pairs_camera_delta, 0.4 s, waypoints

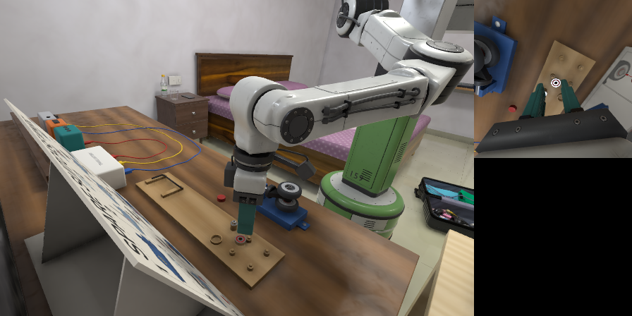R 18 119 463, -7 89 44, -14 43 -89, 33. Camera 370, 7 -90 -44

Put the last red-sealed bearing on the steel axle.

position x=-2 y=+9 z=+4 rotation rx=-0.1 ry=-0.7 rz=+0.2 grip=+1
